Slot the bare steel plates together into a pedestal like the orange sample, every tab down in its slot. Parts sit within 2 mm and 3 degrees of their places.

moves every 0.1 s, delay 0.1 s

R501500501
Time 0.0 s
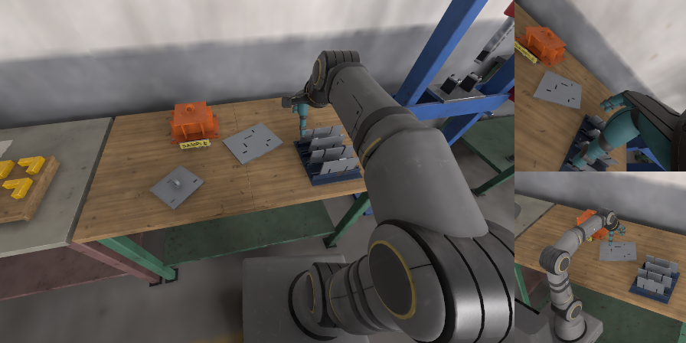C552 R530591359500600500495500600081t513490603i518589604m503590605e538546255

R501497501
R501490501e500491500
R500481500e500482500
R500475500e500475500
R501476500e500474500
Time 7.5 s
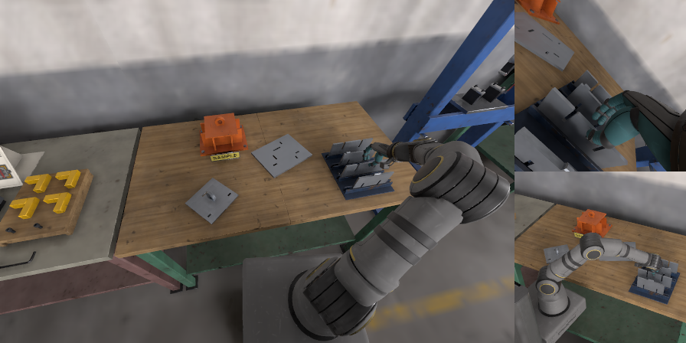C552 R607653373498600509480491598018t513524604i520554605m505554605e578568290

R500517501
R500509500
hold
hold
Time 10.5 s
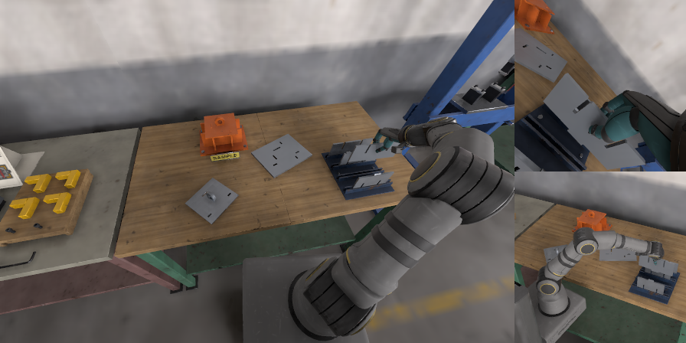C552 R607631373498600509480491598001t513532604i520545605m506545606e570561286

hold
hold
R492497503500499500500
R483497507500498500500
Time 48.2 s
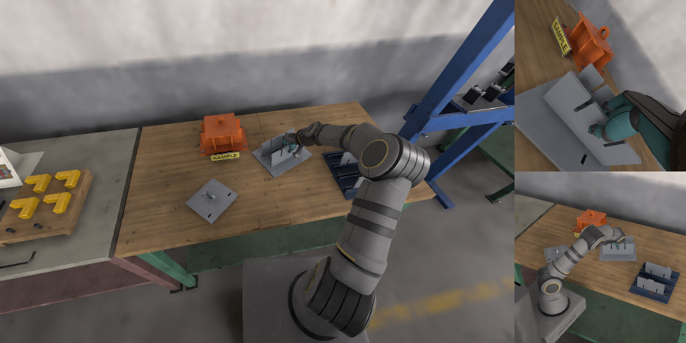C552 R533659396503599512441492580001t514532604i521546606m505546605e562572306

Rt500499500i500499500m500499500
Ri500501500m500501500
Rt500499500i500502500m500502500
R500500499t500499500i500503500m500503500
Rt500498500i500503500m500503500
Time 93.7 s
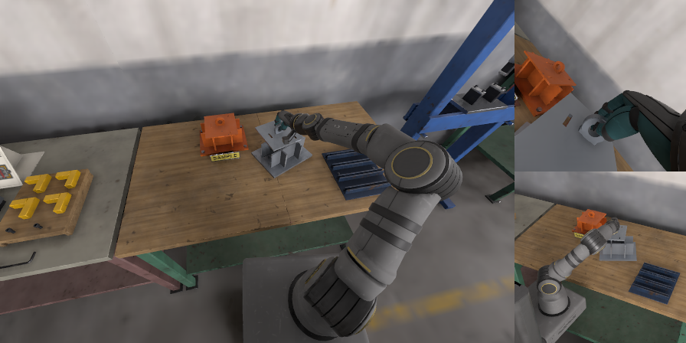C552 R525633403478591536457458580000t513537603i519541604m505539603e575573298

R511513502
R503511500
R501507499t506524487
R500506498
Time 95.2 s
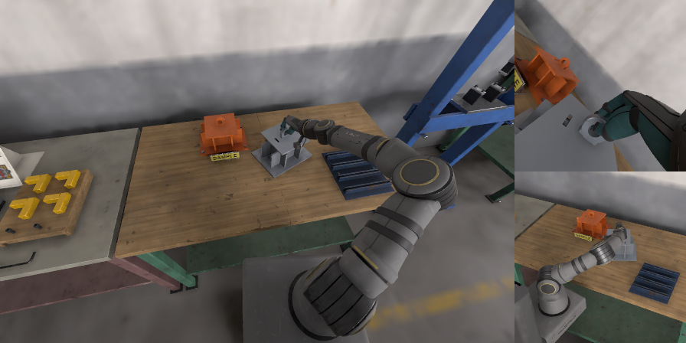C552 R528640404474590536453456576000t513537603i519541604m505539603e580581300

R500498499499499500500i495482489e497498502
R500500499499498501500e497499503
R500500499499497501500e497500503
R500500499e498501503
R500501499e498501502
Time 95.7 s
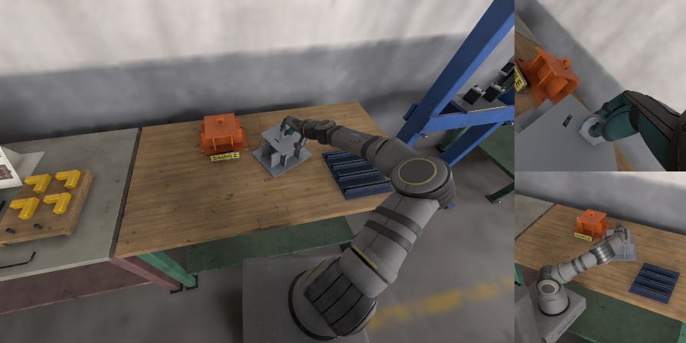C552 R528641404473590534451456576000t513537603i519541604m505539603e579582301

R500502499e499501502
R501503498e500502502
R501503498e499501503
R501504498e499501502
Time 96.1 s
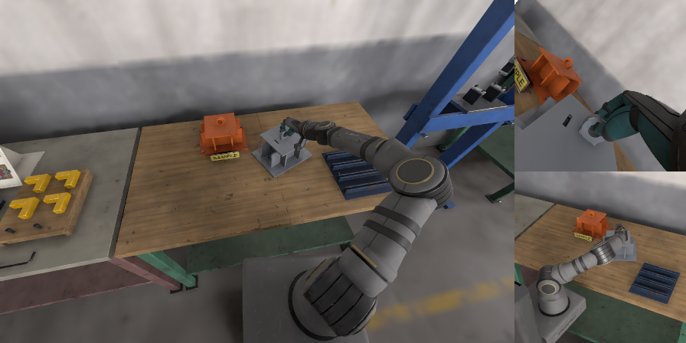C552 R528644404472590534451456575000t513537603i519541604m505539603e580583302

R500503499e498500502
R501500499e499501502
Re499499501
hold
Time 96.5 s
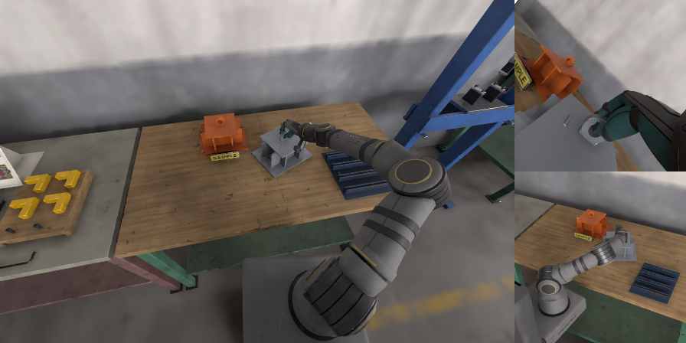C552 R527645404472590534451456575000t513537603i519541604m505539603e580584302

hold
hold
R500500499t503513495i497490495m499495497
Rt500499500i500499500m500499500e497497501
Ri501501500m500501500
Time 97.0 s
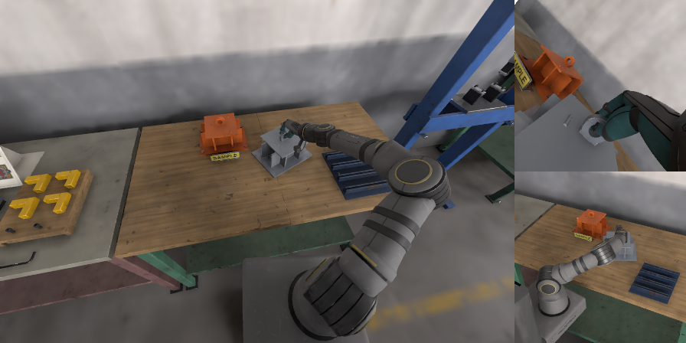C552 R527645404472590534451456575000t511536603i517542604m504540603e580584302

R501500500t501499500i502501500m501501500
Rt501498500i501501499m500502499
Rt501497500i500502499m500502499
Rt500489501i501509501m501511501
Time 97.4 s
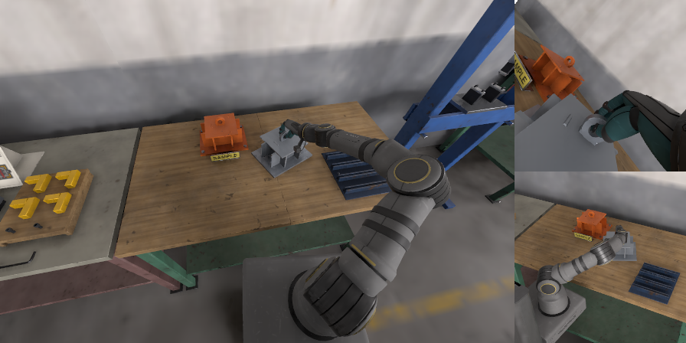C552 R527645404472590534451456575000t512535603i520544604m505543603e579583303

Rt500480501i502515501m501517501
Rt501474501i500517501m501522501
Rt501473501m500513501
Rt502474501
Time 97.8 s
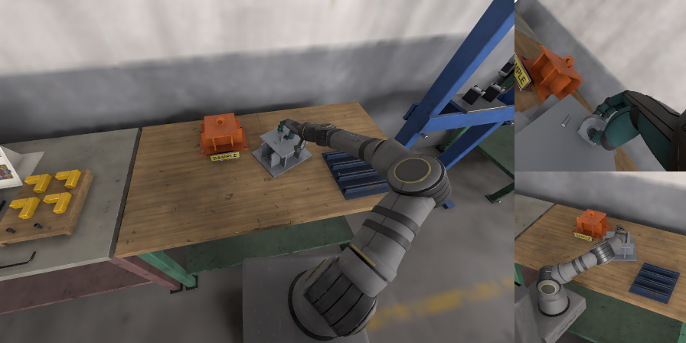C552 R528645404473590534451456576031t513518603i520561605m506563604e579583303

Rt501487501
Rt500499501
R500501500t500502501
Rt499503501
hold
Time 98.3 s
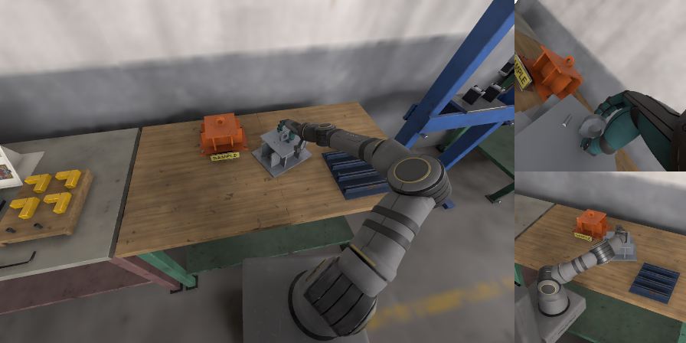C552 R528645404473590534451457576040t514511604i520563605m505564605e579582303

R499500501t499503500e498498501
Rt499502500e497497501
R500498501t499502500
R500498500
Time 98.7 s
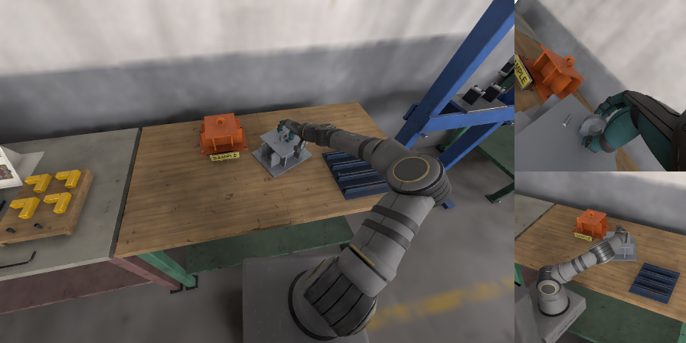C552 R527645404473590534451456576037t513514605i520563605m505564605e578582303

R501497500t500501500
R500498500e497496500
R500497500e496495500
R500496500e496495499
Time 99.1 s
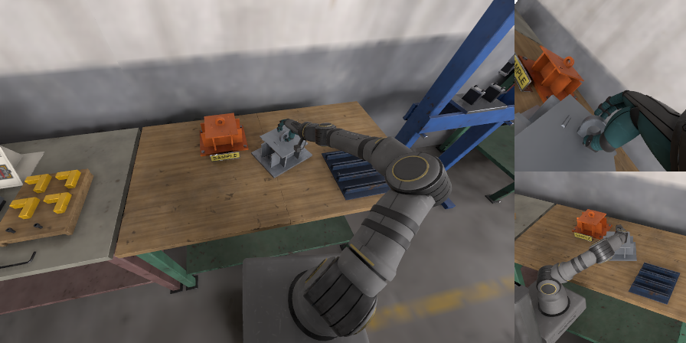C552 R527644404472590534451456576036t512515605i520563605m505564605e577581303

R501491498
R503483497
R505472494
R506464492
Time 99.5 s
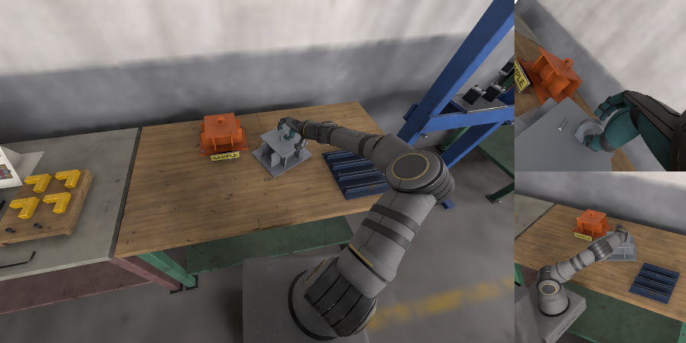C552 R528640404473590534451456575036t512515605i520563605m505564605e575576300

R506458486t500496500i500505500m500504500
R507454479
R508453473500499501500t500496500e489466465
R508454470e488468463
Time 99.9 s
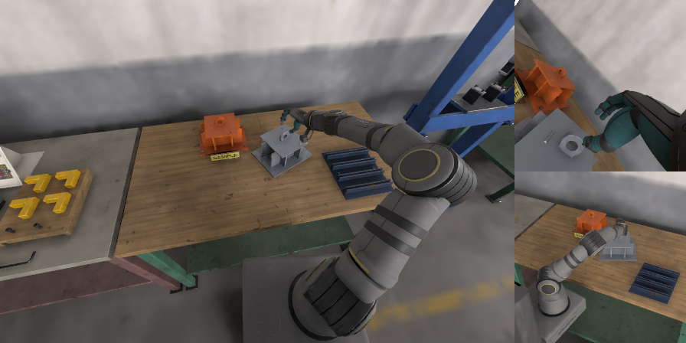C552 R530625398473590534451456575043t512512605i520567605m505567605e571563291

R507462474e487474468
R505472480e486481475
R503484488499500500500e491489485
R501492495
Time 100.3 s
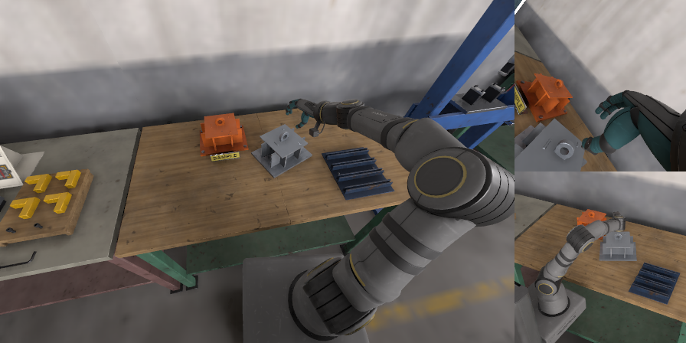C552 R533611389472590534451456575045t512511605i520568605m505568605e566556281

hold
hold
R500500500
hold
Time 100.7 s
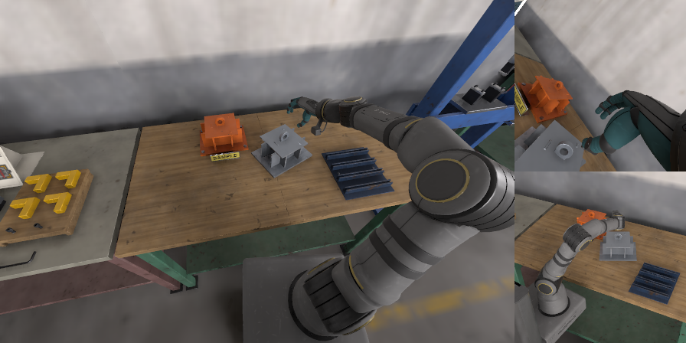C552 R533611389472590534451456575045t512511605i520568605m505568605e566556281

hold
hold
hold
hold
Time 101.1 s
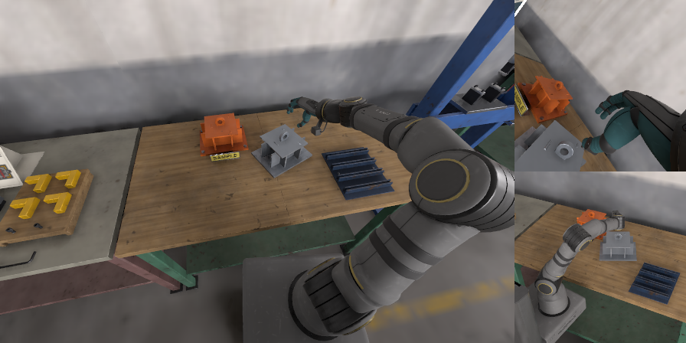C552 R533611388472590534451456575045t512511605i520568605m505568605e566556281

hold
hold
hold
hold
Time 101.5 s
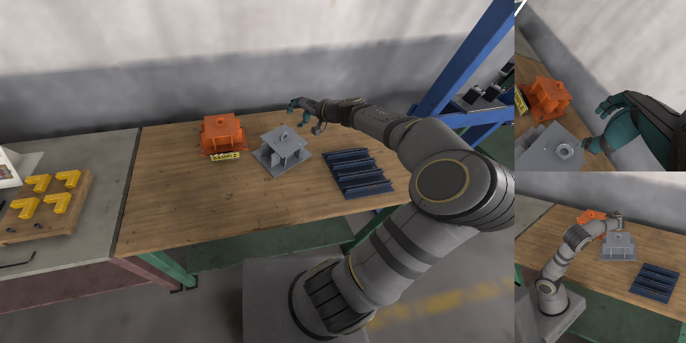C552 R533611388472590534451456575045t512511605i520568605m505568605e566556281

done
